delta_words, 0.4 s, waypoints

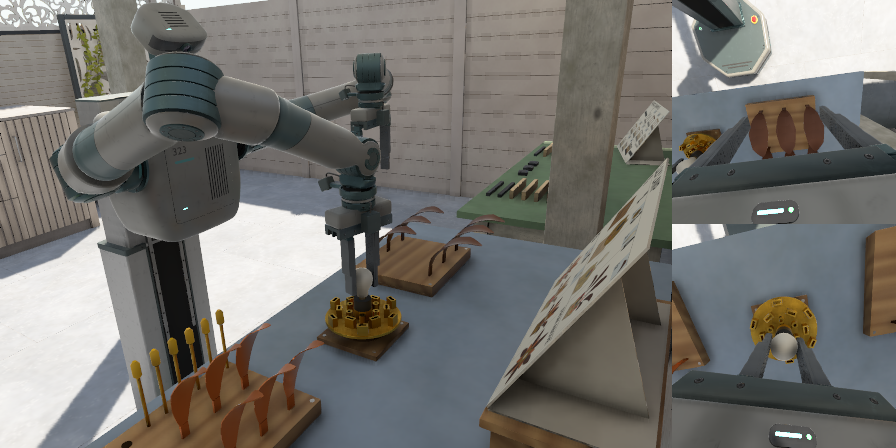R 26 460 901, 0 100 0, 80 0 60, 44. L 79 331 1296, 0 100 0, 54 0 84, 128. Base. Camera 578, -2 34 94, 100 5 0

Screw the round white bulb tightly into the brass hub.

R down 1 cw 47 close 6 L right 0 B500500500
